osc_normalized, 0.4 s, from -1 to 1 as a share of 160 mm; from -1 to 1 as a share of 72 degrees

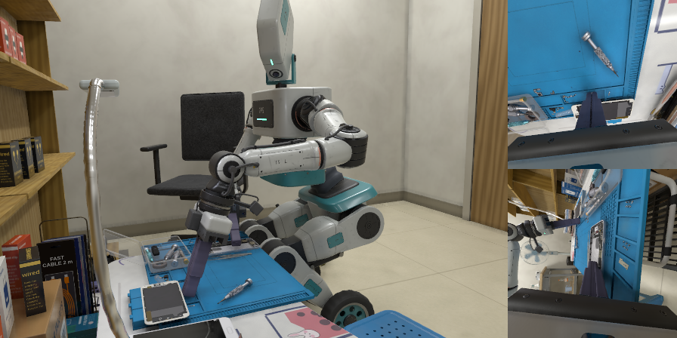R 356 325 18, 18 92 -35, -7 -34 -94, 0. L 525 560 18, 35 1 -94, -3 100 0, 1. Camera 631 1286 373, -32 -93 -16, -94 33 -3

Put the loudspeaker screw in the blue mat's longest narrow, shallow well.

[0.000, 0.000, 0.000, 0.000, 0.000, 0.000, 1.00, 0.000, 0.000, -0.003, -0.002, 0.002, 0.000, 0.81]
